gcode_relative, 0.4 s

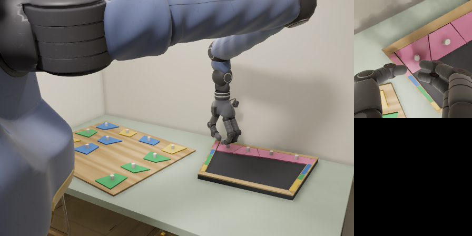R 778 -542 50, -2 -4 -100, -78 -62 4, 24, tips 0 -24 158, 15 23 160, -15 21 160. Base. Camera -517 -470 600, 94 8 -33, 8 -100 0

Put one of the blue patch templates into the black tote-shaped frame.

G91 G1 X-3.9 Y102.4 Z5.3 A0.0 B-0.3 C-2.3 S24.0
